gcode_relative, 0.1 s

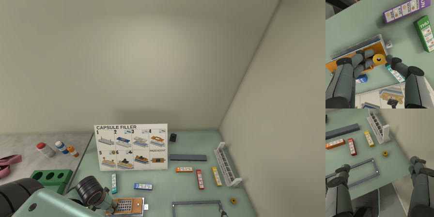R 296 -247 162, 68 0 -73, 0 -100 0, 126, tips 0 -75 146, 12 74 147, -12 74 147. L 174 313 78, 0 0 -100, 9 100 0, 25, tips 0 22 145, 12 -21 147, -12 -20 147. Base. Camera 128 27 823, 70 24 -67, 32 -95 0

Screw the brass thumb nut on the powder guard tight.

T2 G91 G1 X-0.7 Y-0.6 Z0.4 A0.0 B0.0 C10.9 S26.5
